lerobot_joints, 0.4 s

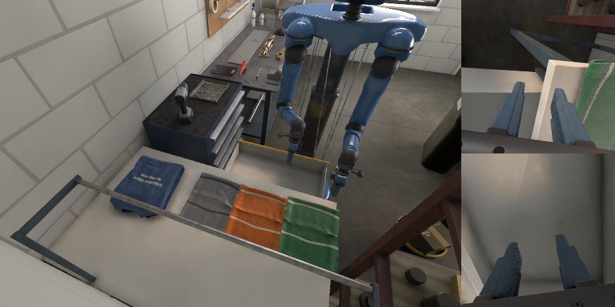R joints -24 -12 124 -4 -102 -66, 368 -104 876, 19 1 -98, -98 1 -19, 44. L joints -8 4 105 -2 -91 -82, 516 160 864, 31 0 -95, 95 0 31, 35. Torso joints 707. Base. Camera 1331 -99 1902, -63 -25 -74, -36 93 -2
{"right_j1.pos": -24.1, "right_j2.pos": -12.0, "right_j3.pos": 124.3, "right_j4.pos": -4.2, "right_j5.pos": -101.8, "right_j6.pos": -66.4, "right_grip.pos": 47, "left_j1.pos": -8.4, "left_j2.pos": 3.5, "left_j3.pos": 104.9, "left_j4.pos": -2.4, "left_j5.pos": -90.8, "left_j6.pos": -82.3, "left_grip.pos": 37, "t1.pos": 707.2, "forward.pos": 0.0, "left.pos": 0.0, "turn_left.pos": 0.0}

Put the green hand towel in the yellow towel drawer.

{"right_j1.pos": -23.6, "right_j2.pos": -1.7, "right_j3.pos": 114.6, "right_j4.pos": -4.1, "right_j5.pos": -102.5, "right_j6.pos": -67.0, "right_grip.pos": 50, "left_j1.pos": -8.1, "left_j2.pos": 6.3, "left_j3.pos": 103.3, "left_j4.pos": -2.2, "left_j5.pos": -93.5, "left_j6.pos": -82.7, "left_grip.pos": 42, "t1.pos": 707.2, "forward.pos": -0.2, "left.pos": 0.0, "turn_left.pos": 0.0}
